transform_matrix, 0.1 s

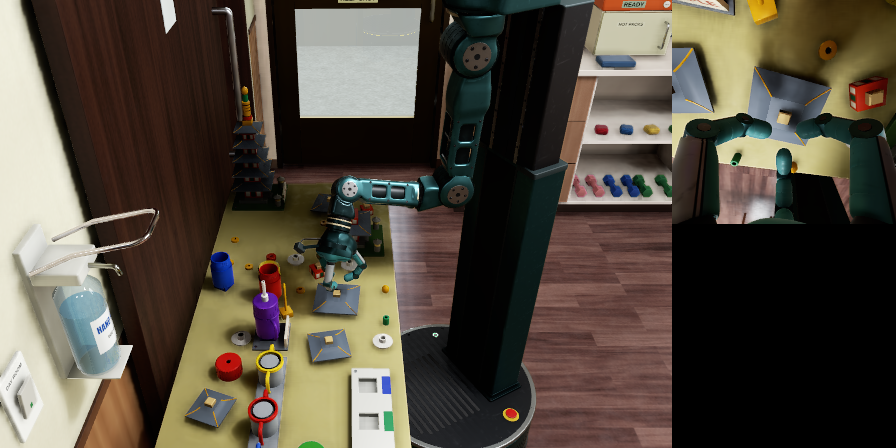R 383 -45 789, 0 0 -100, -76 -65 0, 32, tips 0 -24 136, 21 12 136, -21 12 136. Base. Camera 951 1019 1808, -39 -72 -57, -88 48 -1
matrix: 0.650 -0.760 -0.003 0.383 -0.760 -0.650 0.004 -0.045 -0.005 -0.001 -1.000 0.789; gripper: 0.032; thumb: 0.000 -0.024 0.136; index: 0.021 0.012 0.136; middle: -0.021 0.012 0.136
base: 0.000 0.000 0.000

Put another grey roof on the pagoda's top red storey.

matrix: 0.650 -0.760 -0.002 0.383 -0.760 -0.650 0.000 -0.046 -0.001 0.001 -1.000 0.779
